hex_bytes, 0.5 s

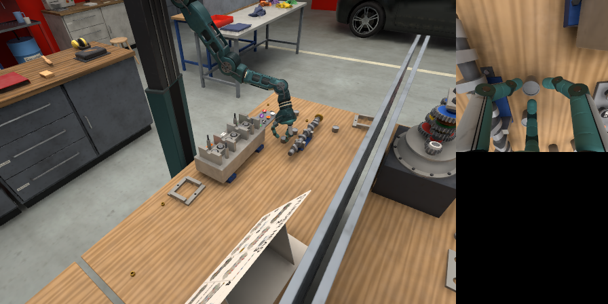R 237 762 1002, 0 100 0, -32 0 95, 41, tips 0 -28 153, 26 15 152, -26 15 152. Base. Camera 799, -4 65 76, 100 6 0

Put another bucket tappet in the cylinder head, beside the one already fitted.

7FD7FB846800800800E608008758017B97D78018477CA801800800800
